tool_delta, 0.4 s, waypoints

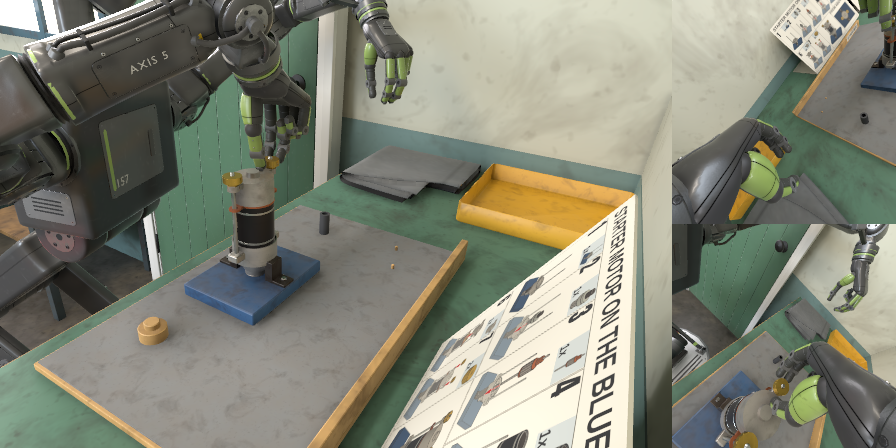R -86 220 630, -1 100 -1, 32 1 95, 28, tips 15 26 124, 24 69 125, 6 70 125, -10 40 66, -22 39 59. L 99 187 945, 0 100 0, -56 0 83, 33, tips 15 -23 125, 24 -70 125, 6 -71 125, -10 -40 66, -22 -39 59. Base. Camera 427, 2 46 89, 100 -5 0

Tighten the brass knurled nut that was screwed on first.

R498500502499500445502t499498500i500501500m500500500r500500500l500500500 L498500501500500500499t500500500i500500500m500500500r500499499l500500499 B500500500
